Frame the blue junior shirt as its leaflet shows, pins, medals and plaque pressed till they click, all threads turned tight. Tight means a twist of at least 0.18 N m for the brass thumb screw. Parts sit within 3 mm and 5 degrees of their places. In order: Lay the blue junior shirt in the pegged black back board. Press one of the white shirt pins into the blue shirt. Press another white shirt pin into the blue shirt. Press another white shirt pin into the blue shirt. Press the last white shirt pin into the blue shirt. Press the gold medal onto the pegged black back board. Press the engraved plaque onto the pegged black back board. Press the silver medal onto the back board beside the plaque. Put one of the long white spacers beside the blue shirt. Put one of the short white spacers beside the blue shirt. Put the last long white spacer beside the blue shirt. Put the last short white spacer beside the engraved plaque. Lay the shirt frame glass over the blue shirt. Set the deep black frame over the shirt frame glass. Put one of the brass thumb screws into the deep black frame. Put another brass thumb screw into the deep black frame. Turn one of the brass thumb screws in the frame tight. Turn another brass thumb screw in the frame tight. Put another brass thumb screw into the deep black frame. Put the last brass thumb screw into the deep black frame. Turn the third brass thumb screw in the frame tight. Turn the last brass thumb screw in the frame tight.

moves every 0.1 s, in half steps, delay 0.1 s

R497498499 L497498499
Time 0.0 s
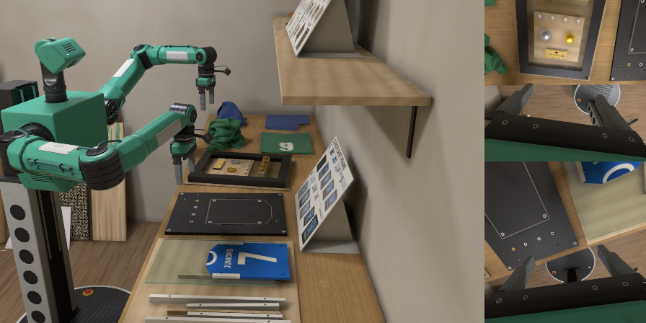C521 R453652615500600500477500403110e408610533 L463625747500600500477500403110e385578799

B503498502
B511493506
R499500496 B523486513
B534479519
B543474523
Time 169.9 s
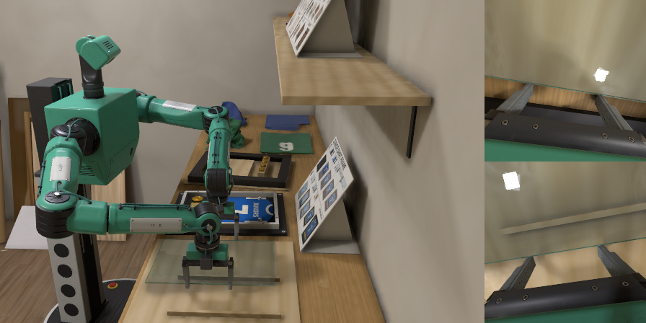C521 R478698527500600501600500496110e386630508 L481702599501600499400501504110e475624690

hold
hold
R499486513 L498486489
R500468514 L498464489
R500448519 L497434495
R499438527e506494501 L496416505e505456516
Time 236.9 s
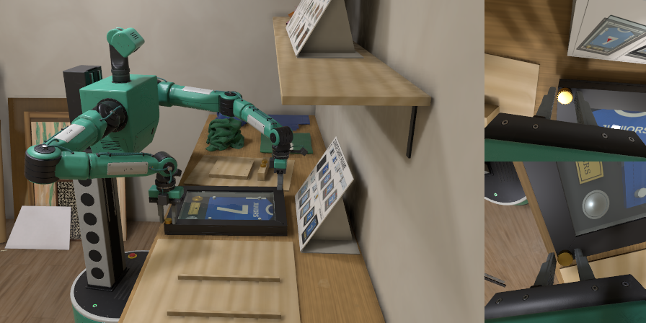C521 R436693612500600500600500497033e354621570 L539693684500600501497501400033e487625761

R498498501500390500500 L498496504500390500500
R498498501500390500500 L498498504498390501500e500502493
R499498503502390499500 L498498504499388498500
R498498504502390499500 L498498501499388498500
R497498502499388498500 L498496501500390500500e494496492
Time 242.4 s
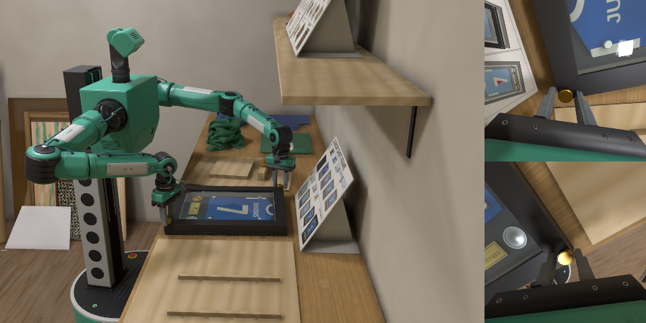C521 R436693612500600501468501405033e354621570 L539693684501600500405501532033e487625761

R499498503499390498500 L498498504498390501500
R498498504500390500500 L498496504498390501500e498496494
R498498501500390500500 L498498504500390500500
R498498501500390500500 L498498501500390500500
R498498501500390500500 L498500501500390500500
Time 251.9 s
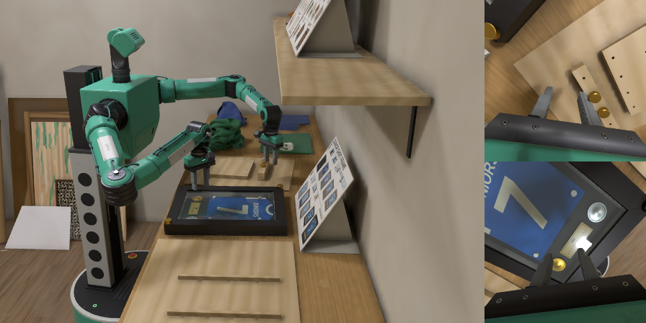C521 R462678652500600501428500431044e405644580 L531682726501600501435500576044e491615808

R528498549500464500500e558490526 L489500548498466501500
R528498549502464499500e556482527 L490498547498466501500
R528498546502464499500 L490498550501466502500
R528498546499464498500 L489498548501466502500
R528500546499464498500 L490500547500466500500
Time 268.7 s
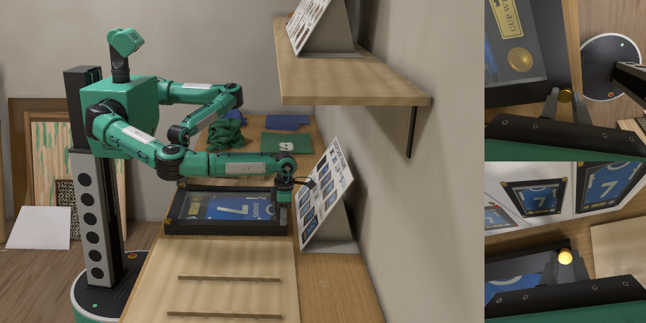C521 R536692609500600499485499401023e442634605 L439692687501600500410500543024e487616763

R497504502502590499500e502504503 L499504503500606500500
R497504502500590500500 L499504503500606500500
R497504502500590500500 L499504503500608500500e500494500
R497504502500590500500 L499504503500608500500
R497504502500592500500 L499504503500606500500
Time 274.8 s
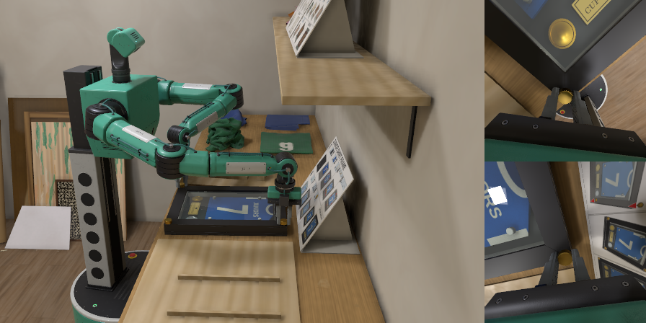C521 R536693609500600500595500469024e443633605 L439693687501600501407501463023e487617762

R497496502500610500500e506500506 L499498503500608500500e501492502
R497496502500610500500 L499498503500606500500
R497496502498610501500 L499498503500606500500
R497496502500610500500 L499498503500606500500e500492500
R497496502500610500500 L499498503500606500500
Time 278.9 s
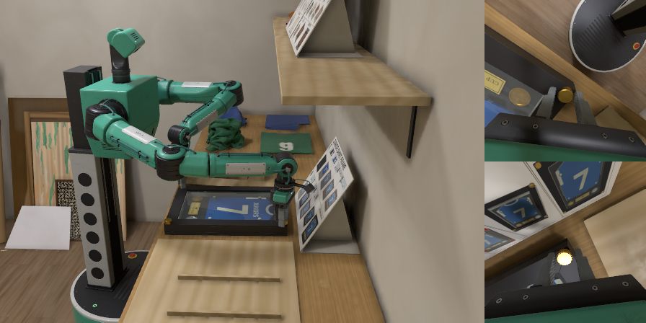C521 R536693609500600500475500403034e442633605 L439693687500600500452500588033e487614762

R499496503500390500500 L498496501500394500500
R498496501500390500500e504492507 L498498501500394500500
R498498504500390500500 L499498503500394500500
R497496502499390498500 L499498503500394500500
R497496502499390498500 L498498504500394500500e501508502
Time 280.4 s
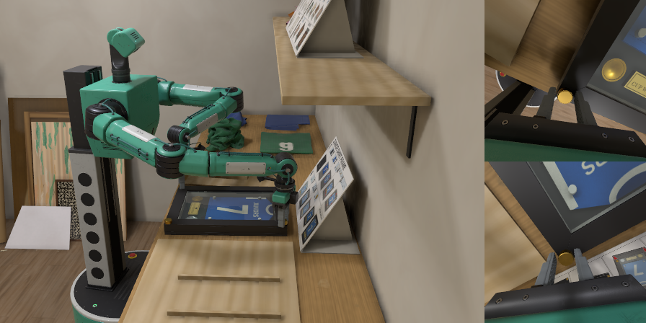C521 R536693609500600500531500595025e443632605 L439693687500600500533500406032e488621764

R498496501500542500500 L498500501500542500500e500494500
R498496501500586500500 L498500501500584500500
R498496501500608500500 L497500502500602500500
R498496501500612500500 L497500502500606500500
R498496501500610500500 L498500504498608501500e502488499
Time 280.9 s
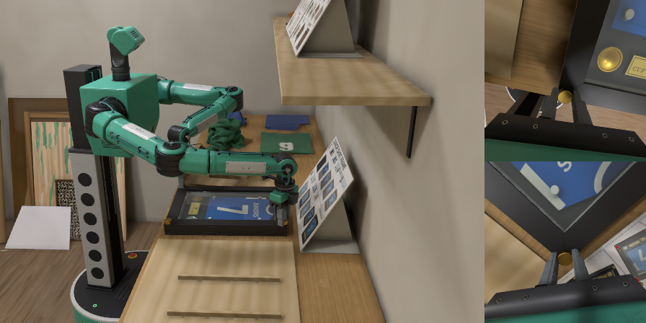C521 R536693609500600500569500573024e443631605 L439693687501600501492501400023e488620763

R498496501498610501500e506506508 L498500504498608501500
R497496499500610500500 L498500504500606500500
R497496499500610500500 L498500504500606500500
R497496499498610501500 L498500504500608500500
R497496499500610500500e507502507 L499500506500608500500
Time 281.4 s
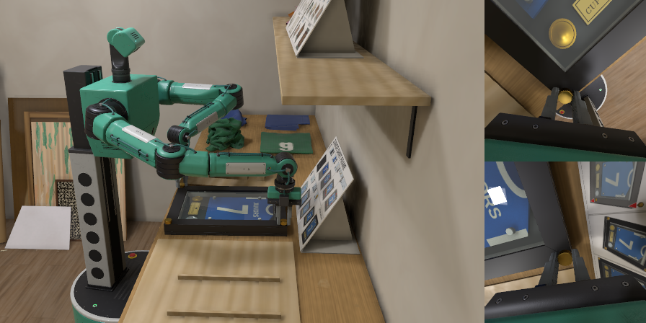C521 R536693609500600500598500479024e442633605 L439693687501600501412501453023e487617763

R496496501500612500500 L499500506498606501500
R496496501500612500500e503506505 L499500506501606502500e501492502
R496496501500610500500 L501498504500608500500
R496496501500610500500e510502508 L501498504500606500500
R496496501501610502500 L501498504500606500500
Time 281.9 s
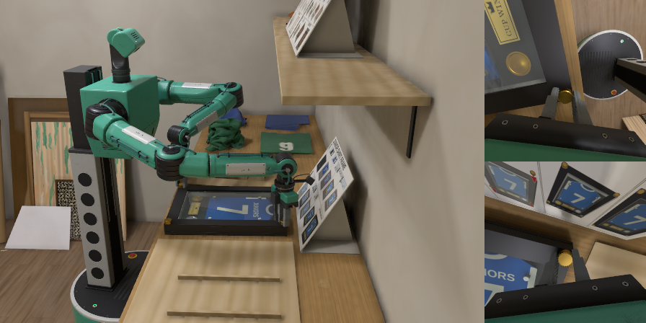C521 R537693609501600500522500402024e442634605 L438693687500600500418500558023e487615762

R496496501501610502500 L501498504500606500500
R496496501500610500500e504504507 L501498504500608500500e498492501
R497496502500610500500 L501498504500608500500
R497494502500612500500 L502498503500606500500
R497494502500612500500e504502507 L502498503500606500500
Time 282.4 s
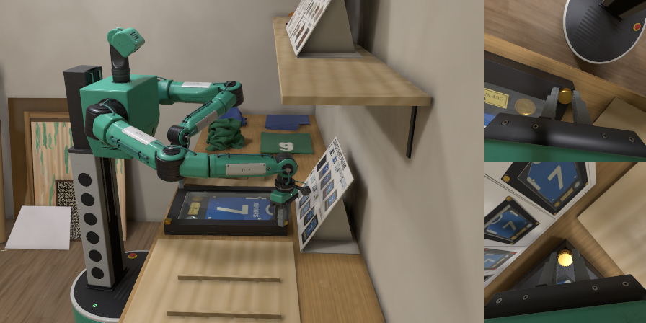C521 R537693609500600500435500424024e442635605 L438693687500600501495499600023e487614762

R497494502500610500500 L501498502500606500500e500494500
R497494502500610500500 L501498502500606500500
R497494502500610500500 L501498502498606501500
R497494502500610500500 L501498502498608501500e501496504
R497494502500610500500e506504508 L501498502498608501500
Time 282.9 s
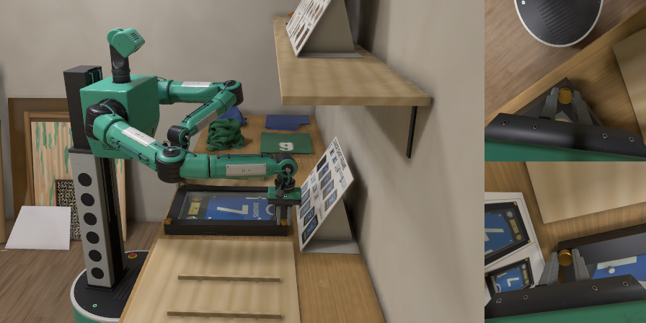C521 R536693609500600500402500518024e442636605 L438693687500600501581499559023e487613762

R497494502500610500500 L501498502498606501500
R497494502499610498500 L500498500498606501500
R498494501499602498500e506500506 L498498501498600501500
R498494501499566498500 L498498501498562501500
L498498501498522501500
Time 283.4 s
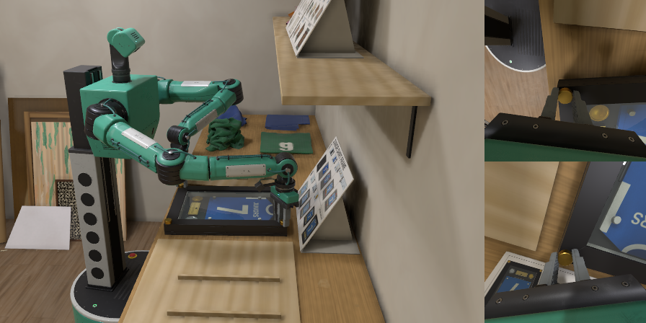C521 R536693609500600500462500593024e442637606 L439693687501600501594499465023e487611761

hold
hold
R498494501499500498510 L498498501498500501510
R498496501499494498509 L498498501498494501509
R498498504500454500500 L498500501500456500500
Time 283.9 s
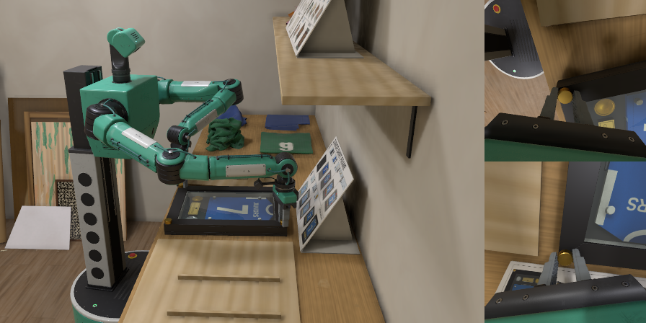C521 R536693609500600500472500596033e442637605 L439693687501600501590499457033e487612761

R498500504500412500500 L499500503500414500500
R498498504500392500500 L499498503500396500500e501502502
R497496502500390500500 L498498504500394500500
R497496502500390500500 L497500502500394500500
R497500502500390500500 L497500502500394500500e499506503
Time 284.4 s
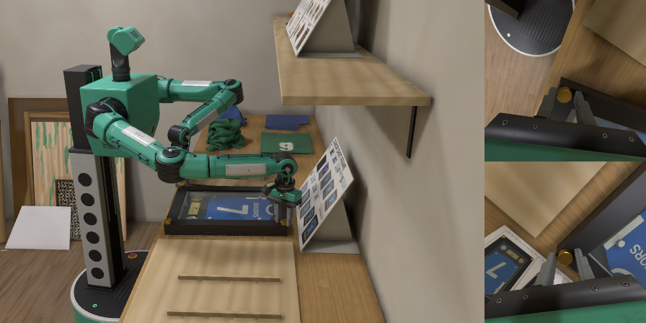C521 R536693609500600500415500552033e442636606 L439693687500600501596499527032e487612762

R499498503500390500500e505496504 L498498501500394500500
R498496501500390500500 L498496501502394499500
R498496501499390498500 L499496503502394499500
R498500504500390500500 L498500504500394500500
R498496501500390500500e506490506 L499500503500394500500
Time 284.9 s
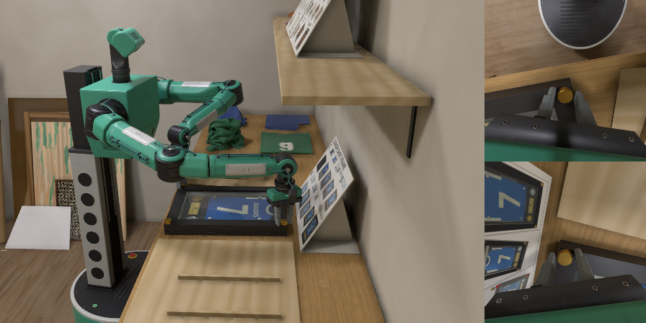C521 R536693609500600500412500453033e442635605 L439693687500600501530499595032e487613762

R498496504500390500500 L499500503502394499500
R497496502500388500500 L498498501502394499500
R497498502500388500500 L497498499499394498500e500502500
R498498501500390500500 L498498501499394498500
R499496503499390498500 L499498503500394500500
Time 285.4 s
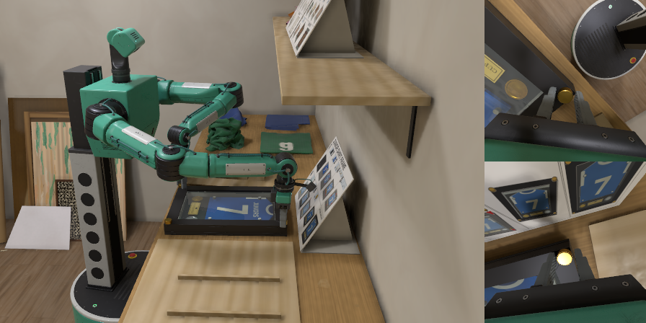C521 R536693609500600500496500400033e442634605 L439693687500600501436500577032e487615762

R498496504499390498500e508496504 L499498503500394500500
R498496504500390500500 L499498503500394500500
R497496502500390500500 L497498502500394500500e500508500
R497498502498390501500 L497498502500394500500
R498498501497390499500 L498500501500394500500e501508502
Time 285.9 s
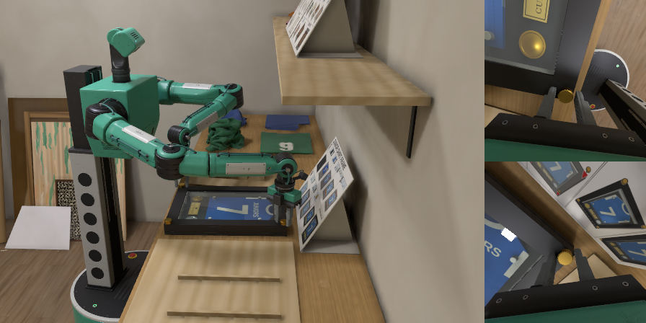C521 R536693609500600500589500454033e442632605 L439693687501600500402501478032e487617763

R499500503500390500500 L499500503500392500500
R498496501500390500500e505494504 L499498503500392500500
R497496502500390500500 L499498503500394500500e499510503
R497496502500390500500 L498498501500394500500
R498496504500390500500 L498498501500394500500e500504500
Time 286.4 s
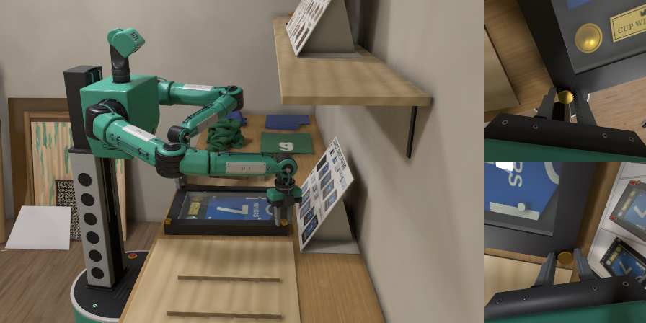C521 R536693609500600500590500544033e443631604 L439693687500600500457501410032e488619763

R498498504500390500500e504502507 L498500504500394500500
R498496501500396500467 L499498503500402500467
R498496501500436500500 L498496501500438500500
R497500502500486500500 L497500502500486500500
R497500502500542500500 L498500501500542500500
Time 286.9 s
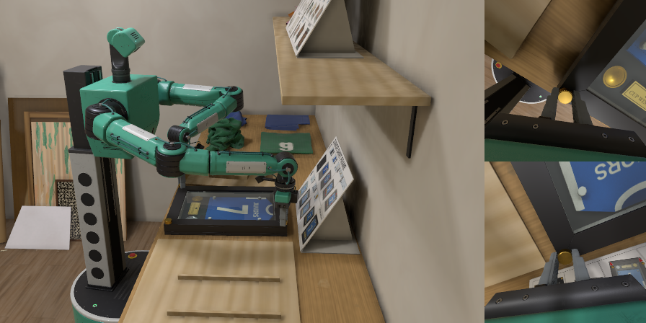C521 R536693609500600500522500597024e443631605 L439693687500600500540500408023e488620764

R497500502500586500500 L498500501500584500500
R497500502500608500500e504502507 L497500502500602500500
R497500502500612500500 L497500502500606500500
R497500502500612500500 L498500504500608500500
R497500502500612500500 L498500504500608500500
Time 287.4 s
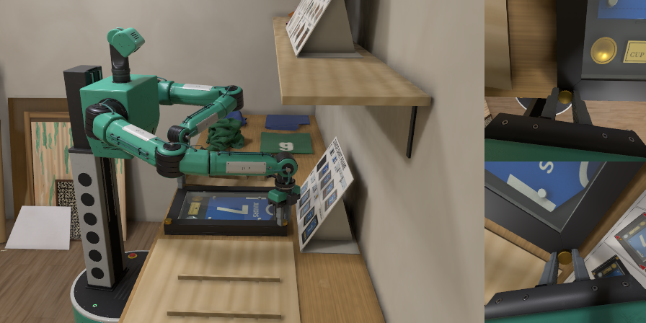C521 R536693609500600500581500559024e443631605 L439693687501600501471501404023e488619763

R497500502500612500500e503500505 L498500504500606500500e500492500
R497500502500612500500 L498500504498606501500
R497500502500612500500 L498500504499606503500
R497500502500612500500 L498500504501606502500e500492500
R497500502500612500500 L499500506500608500500
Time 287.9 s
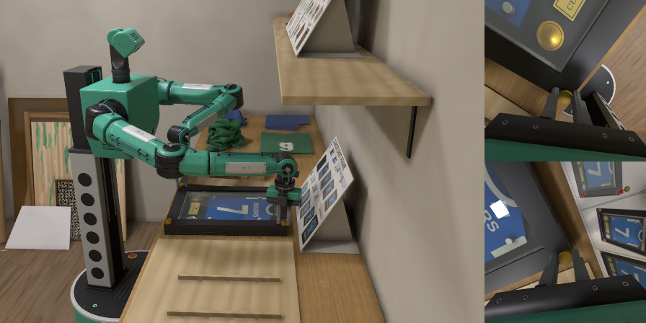C521 R536693609500600500592500461024e442632605 L439693687501600500404501472023e487617763

R497500502500612500500 L499500506500608500500
R497500502500612500500 L501500504500606500500
R497500502500612500500e507504507 L501500504500606500500e499494503
R497498502500614500500 L501500504500606500500
R497498502500612500500 L501498504500606500500
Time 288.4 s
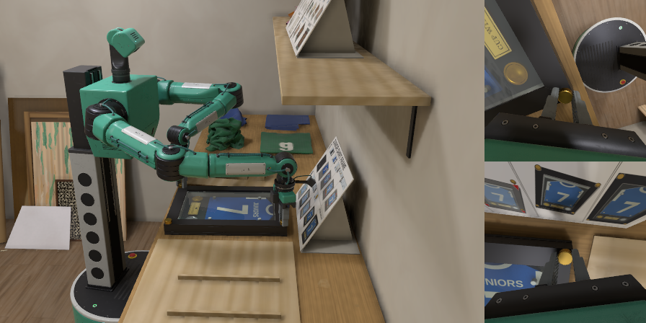C521 R536693609500600500503500400024e442634605 L438693687501600500432500573023e487615762

R497498502500612500500e507506507 L501498504500606500500
R498498501500612500500 L501498504500606500500
R498498501500612500500 L501498504500606500500e499490498
R498498501500610500500 L501498502500606500500
R497498502500610500500 L501498502500608500500
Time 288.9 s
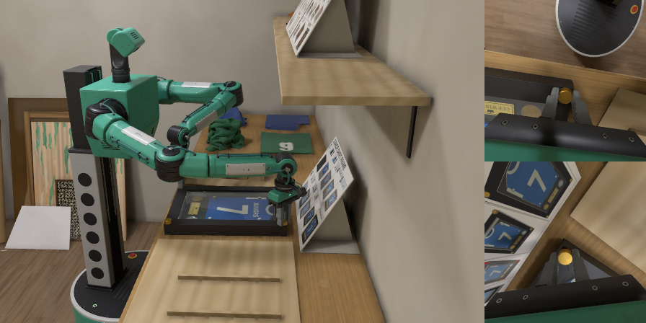C521 R536693609500600500421500439024e442635605 L438693687501600500515499599023e487614762

R497498502500610500500e505504504 L501498502500608500500
R497498502500610500500 L501498502500606500500
R497498502500610500500 L501498502500606500500e500496500
R497498502500610500500 L501498502500606500500
R497498502500612500500 L501498502500606500500
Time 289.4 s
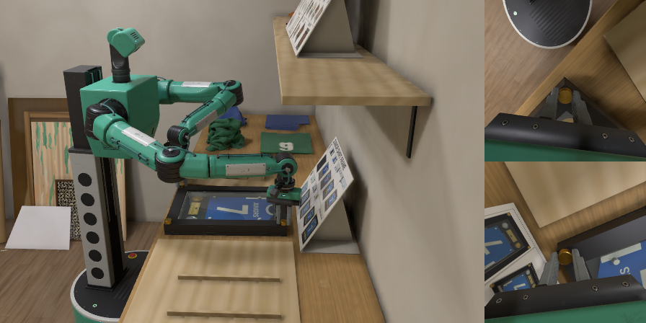C521 R536693609500600500411500546024e442635606 L439693687501600501595499531023e487612761

R497498502500610500500 L500498500501606502500
R497498502500602500500 L498498501499600503500
R497498502500564500500 L498498501498562501500
R497498502500524500500 L498498501498522501500
hold
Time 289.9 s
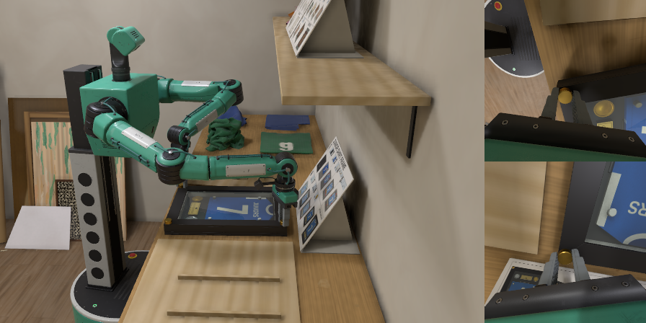C521 R536693609500600500471500596024e442638606 L439693687501600501590500456023e487612761

hold
R497498502500500500510 L498498501500500500510
R497498502500492500500 L498500501500494500500
R497498502500454500500 L498500501498456501500
R499498503500412500500 L499498503498416501500
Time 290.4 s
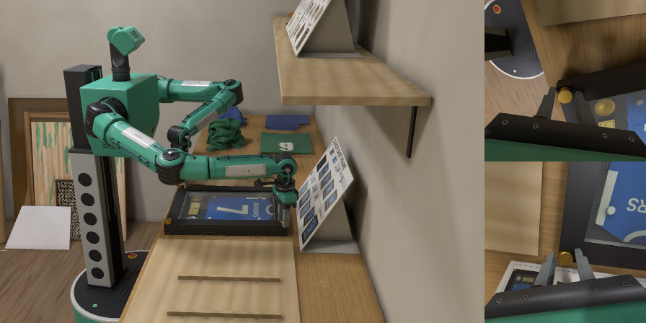C521 R536693609500600500470500596034e442638606 L439693687501600501590500457033e487612761

R499496503500394500500 L498498504500396500500
R498496504500390500500e505490504 L498500504502394499500e500504500
R498496504500390500500 L498500501502394499500
R498496501500390500500 L498498501500394500500
R498498501500390500500 L497498502500394500500
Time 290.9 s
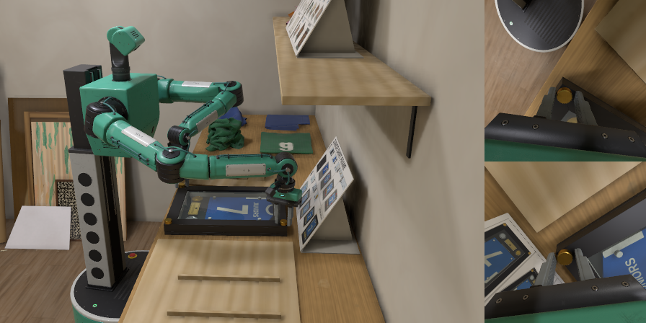C521 R536693609500600500403500523034e442636606 L439693687500600501585499553033e487615762

R499498503500390500500e506494506 L499498503500394500500e503506501
R497498502500392500500 L499498503501394497500
R496496501500392500500 L499498503501394497500
R497498502500390500500e505492504 L497498502500394500500
R499498503500390500500 L498498501500394500500
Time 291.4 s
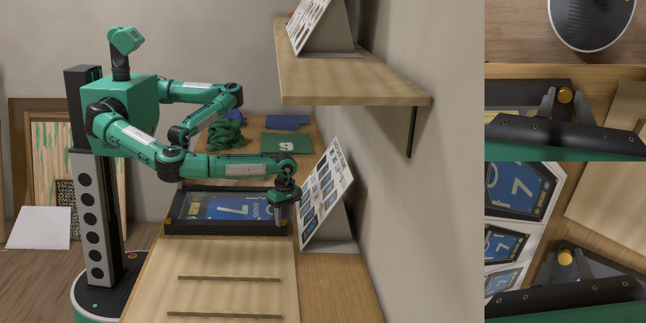C521 R536693609500600500423500436034e442635605 L439693687501600501511499599033e487616762

R499496503500390500500 L498500501500394500500
R498496504500390500500 L498500501500394500500e500506500
R497498502500390500500e506494506 L499498503502394499500
R498498501500390500500 L499496503502394499500e502514506
R498496501500390500500 L499498503500392500500
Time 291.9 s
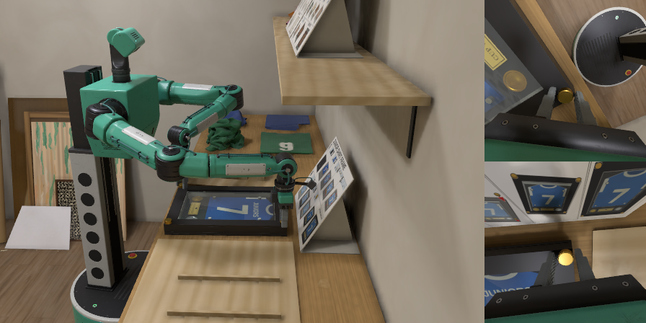C521 R536693609500600500515500401034e442634605 L439693687500600501423500564033e487618763

R498498504500392500500 L498502504500392500500e501518504
R498496504499392498500 L498500501500394500500
R497496502499390498500 L498498501500396500500
R498498501500390500500e508496509 L499496503502394499500
R498498501500390500500 L498498504502394499500
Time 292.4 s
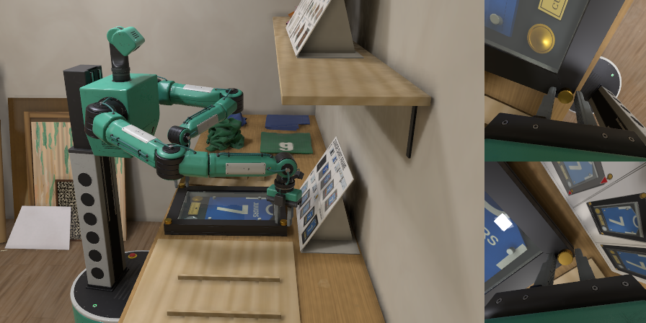C521 R536693609500600500596500471034e442633605 L439693687500600501408500460033e488623764

R498496501500390500500 L497500502499394498500
R497498502500390500500e506496506 L498500501499394498500e499514506
R498498504499390498500 L498498501500394500500
R497496502499398498466 L498498501500400500467
R497498502500436500500 L499498503500438500500
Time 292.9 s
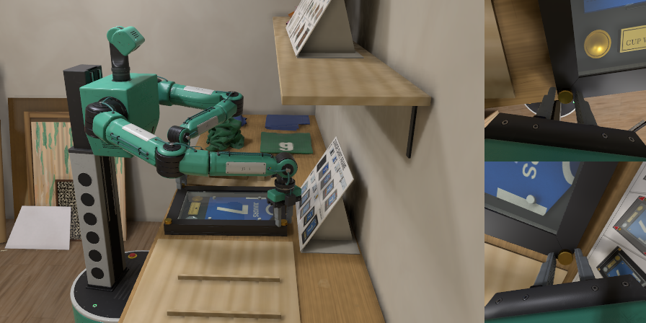C521 R536693609500600500574500567033e442632605 L439693687500600501483501401033e487628765

R498498501500486500500 L499498503500486500500
R498498501500540500500 L499498503500538500500
R498498501500580500500e507500507 L499498503500578500500e501482497
R498498501500598500500 L499498503500596500500
R498498501500602500500 L499498503500600500500
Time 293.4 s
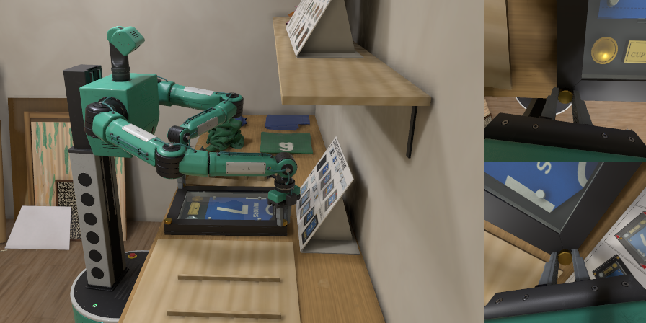C521 R536693609500600500582500558024e442632605 L439693687500600501473501404023e488627765

R498498501500604500500 L499498503500600500500
R498498501500604500500e506502508 L499498503498600501500e502482499
R498498501500602500500 L499498503498600501500
R497498502500602500500 L499498503500600500500
R497498502500602500500 L499498503500600500500
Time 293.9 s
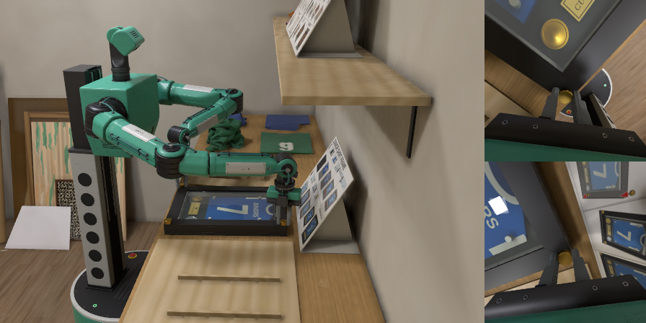C521 R536693609500600500590500457024e442633605 L439693687500600501404501473023e488622764

R497498502500602500500e507502507 L499498503500600500500
R497496502500602500500 L499498503498600501500
R497496502500602500500 L499498503498598501500e500486500
R497496502500602500500 L499498503500598500500
R497496502500602500500 L499498503500598500500
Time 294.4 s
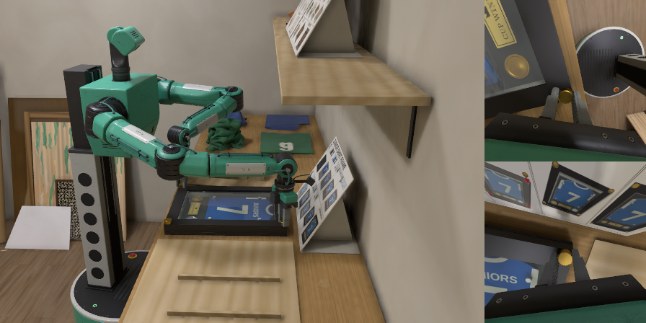C521 R536693609500600500526500404024e442633605 L439693687500600500415500553023e488620763

R497496502500604500500e504500507 L499498503500600500500
R497496502500602500500 L499498503500600500500
R497496502500602500500 L499498503500598500500
R497496502500602500500 L499498503500598500500e502490499
R497496502500602500500 L499498503500598500500
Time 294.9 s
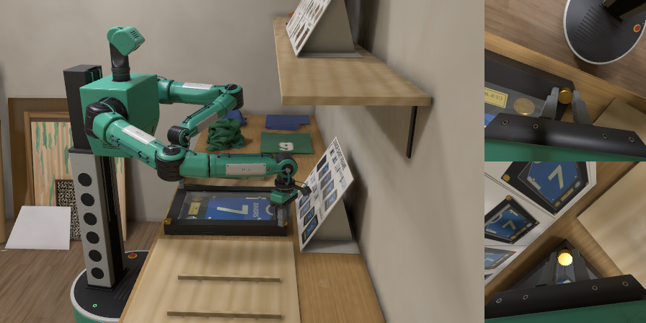C521 R536693609500600500429500430024e442635605 L439693687500600501501499600023e487617762

R497496502500602500500 L499498503500598500500
R497496502500604500500 L499498503498600501500
R498496504500604500500e504502507 L499498503498600501500e503490501
R498496504500602500500 L499498503498602501500
R498496504500602500500 L499498503498602501500
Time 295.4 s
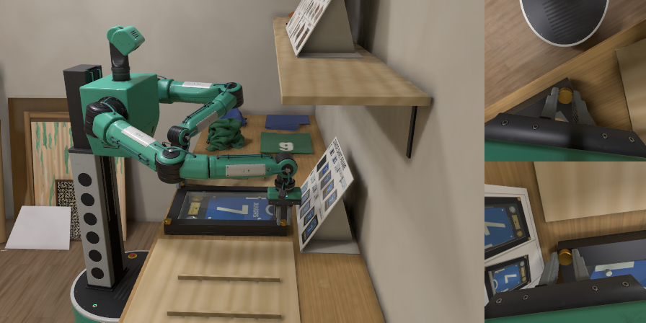C521 R536693609500600500402500518024e442636606 L439693687500600501580499561024e487614762

R497496502500602500500 L499498503500602500500
R497496502500594500500 L499498503500594500500
R497496502500560500500e507500507 L499498503499562498500e498492501
hold
R499496503500504500500
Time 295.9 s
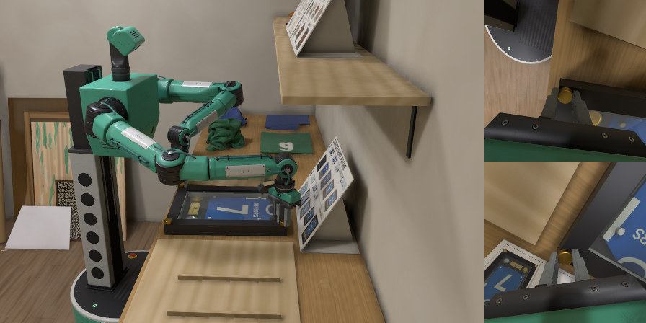C521 R536693609500600500439500580024e442637606 L439693687500600501600500492024e487613762

L499496503500502500500
hold
hold
R497496502500518500500 L499496503500520500500
R497496502500534500500 L499496503500536500500
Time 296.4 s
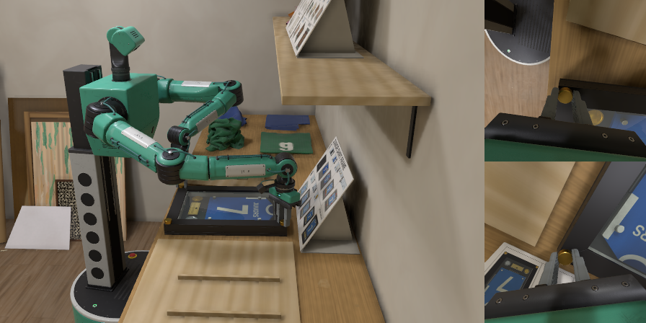C521 R536693609500600500441500581024e442637606 L439693687500600501599500489024e487613762

R498496501500526500500 L499496503500528500500
hold
R499496503500504500500
hold
hold
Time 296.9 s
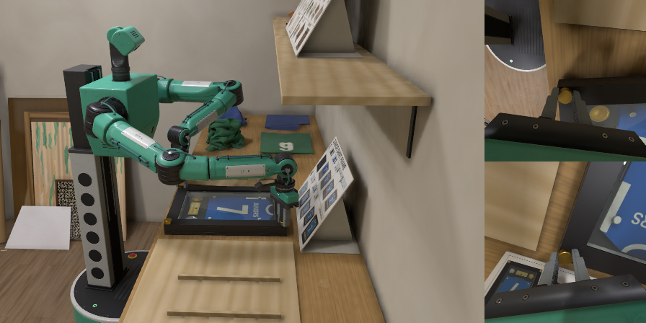C521 R536693609500600500455500589024e442638606 L439693687500600501597500474023e487613762

R498496504500520500500 L498498501500520500500
R497496502500536500500 L498498501500536500500
R498496501500526500500 L499498503500528500500
hold
hold
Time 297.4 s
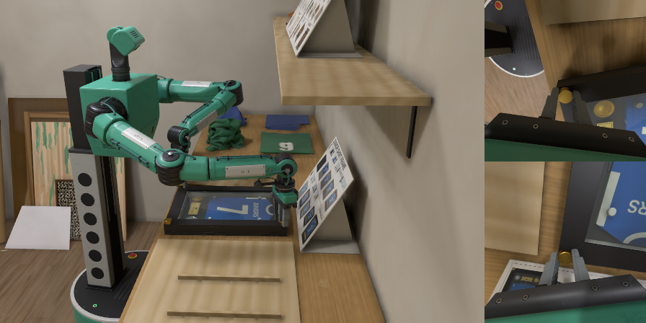C521 R536693609500600500470500595023e442638607 L439693687501600501591500459023e487613761

R499496503500502500517 L499498503500504500517
hold
hold
hold
R497494502 L497496502
R497480502499496498500 L497484502500496500500
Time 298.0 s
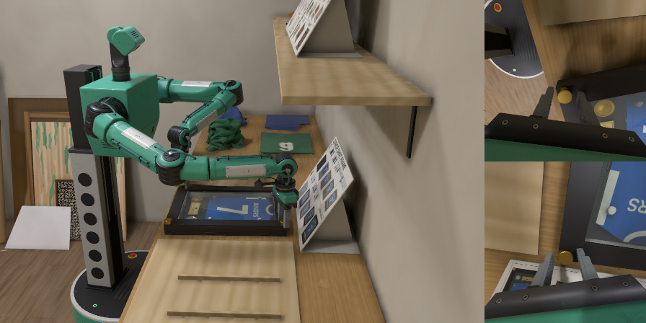C521 R536693609500600500470500596040e442638607 L439693687501600501591500458040e487613762

R495464503499488498500 L499468503500490500500
R482456502500484500500e493480486 L499454503500484500500
R466454503500482500500e480480470 L497446502500478500500
R446448505500476500500 L498440501500474500500e499462510
R431440505500472500500 L498436501500470500500
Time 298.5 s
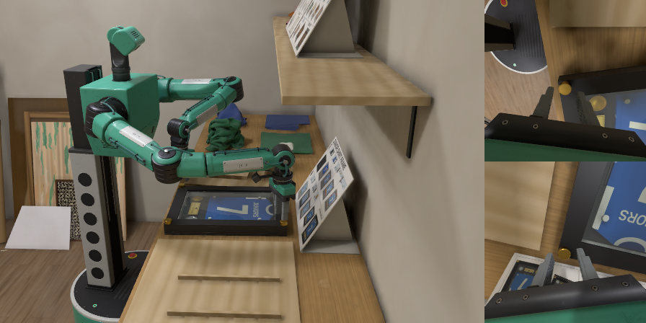C521 R533685609501600500460500592040e439635602 L439684687500600501595500468040e487608763

R427438505501472502500 L498440501500472500500
R431444508501474502500 L499448503500476500500
R445454508501478502500 L499458503500480500500
R456462505500482500500 L499468503500484500500
R469474504500488500500 L499478503500488500500
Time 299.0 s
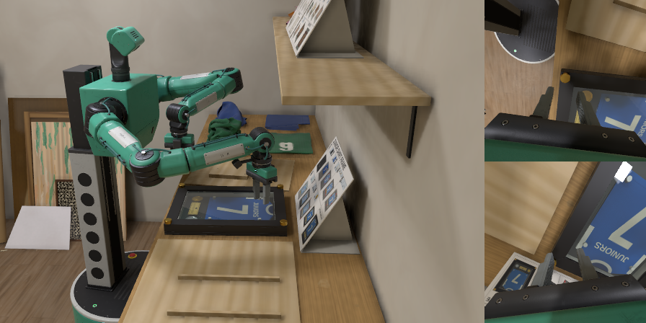C521 R516671610501600500439500580040e425631589 L439670687500600501600500492040e486599765

R481482503501492502500 L499486503
R491490504 L498492501500498500500
hold
hold
hold
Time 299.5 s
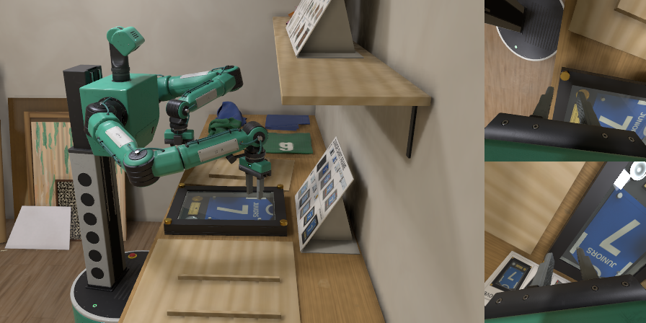C521 R511667610500600500434500575040e422630587 L439666687500600501600500498040e486597765

hold
hold
hold
hold
hold
